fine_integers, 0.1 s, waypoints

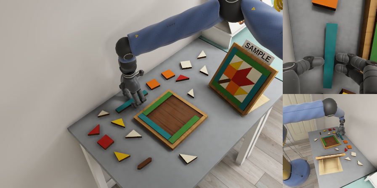R 923 -71 12, 0 0 -100, -100 5 0, 28, tips 0 -26 159, 15 24 160, -15 25 160. Base. Camera 203 460 1045, 52 -43 -74, -68 -73 -6
92280,-7081,1246,-21680,22689,-45,2781,0,-2587,15876,1517,2421,15969,-1517,2466,15999,0,0,0

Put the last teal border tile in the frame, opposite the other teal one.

92288,-7092,1320,-21593,22759,154,1448,0,-1949,15878,1517,1604,15974,-1517,1642,16003,-8,-6,-10
